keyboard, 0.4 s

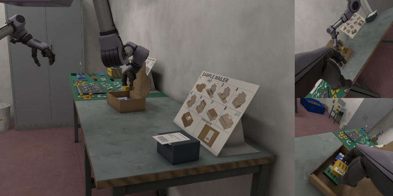R -104 279 1479, -1 100 -1, -58 0 81, 35, tips 14 20 124, 23 70 126, 5 70 125, -12 43 56, -28 40 51. L -551 150 1413, 18 97 17, -98 17 3, 52, tips 15 -13 124, 24 -80 126, 5 -81 125, -11 -40 67, -27 -37 59. Base. Camera 420, 1 23 97, 100 -3 0

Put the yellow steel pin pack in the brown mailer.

R> a2 f11 w19 e7 x14 L> x1
